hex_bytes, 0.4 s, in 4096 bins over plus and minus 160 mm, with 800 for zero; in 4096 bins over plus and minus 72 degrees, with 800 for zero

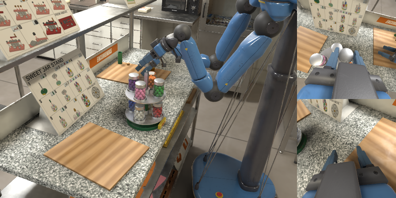R -18 669 1507, -67 64 -37, -48 0 88, 62. L 3 474 1186, -70 68 23, 32 1 95, 47. Base. Camera 1623, 2 50 87, 100 -4 0

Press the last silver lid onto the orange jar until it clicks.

80080080080080080057E6358F57CC7E18068269AD800800800
